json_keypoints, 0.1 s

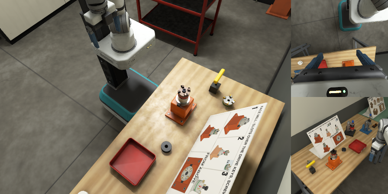R 278 -238 357, 0 0 -100, 0 100 0, 110. Base. Camera 829 -580 864, -40 36 -84, 75 65 -8
{"arm": {"points": [277.8, -237.5, 476.6, 277.7, -302.5, 356.6, 277.6, -172.5, 356.6]}, "base": [0.0, 0.0, 0.000]}

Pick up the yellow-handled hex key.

{"arm": {"points": [278.5, -236.9, 476.5, 278.4, -301.9, 356.6, 278.3, -171.9, 356.5]}, "base": [30.9, -1.1, 0.044]}
